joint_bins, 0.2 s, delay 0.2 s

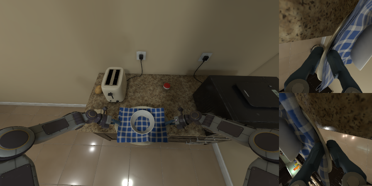R joints 116 35 10 94 -24 -38 -11, 407 -184 116, 1 73 -68, -1 -68 -73, 5. L joints 113 36 21 95 -13 -35 -14, 408 146 114, 0 -73 -68, 0 -68 73, 8. Torso joints 619. Base. Camera 231 0 737, 56 0 -83, 1 -100 0

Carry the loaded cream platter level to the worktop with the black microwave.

128 128 128 128 128 128 128 0 128 128 128 128 128 128 128 0 128 130 125 126
